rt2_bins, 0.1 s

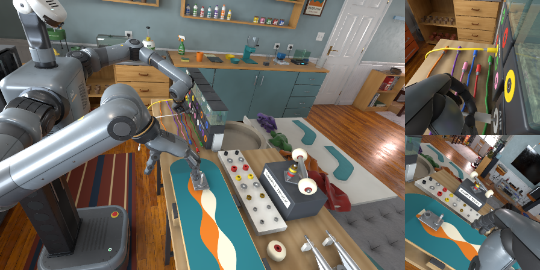R 444 -421 1175, 0 0 -100, 100 0 0, 96, tips 17 -13 122, 29 106 123, 6 107 125, -18 107 121. L 600 244 970, 57 3 -82, 50 -81 32, 0, tips 15 -37 107, 24 -53 109, 6 -45 64, -14 -42 57. Base. Camera 392 -826 1570, 24 79 -56, 97 -21 12

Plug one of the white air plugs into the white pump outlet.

0 128 128 128 128 128 128 0 128 128 128 128 128 128 128 128 128 128 128 128 128 128 128 128 128 128 255 128 128 128 128 128 128 128 128 128 128 128 128 128 128 128
